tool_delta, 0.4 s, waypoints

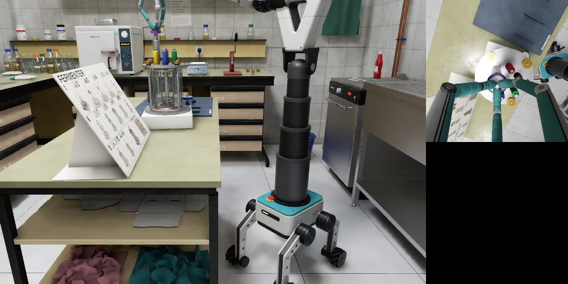R -225 -49 1326, 1 100 2, 99 -1 -11, 2, tips 0 -8 199, 7 4 199, -6 4 199. Base. Camera 1157, 0 30 95, 100 0 0

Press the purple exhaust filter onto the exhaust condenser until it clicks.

R500500508500500500512t500516494i480488490m520486490 B500500500
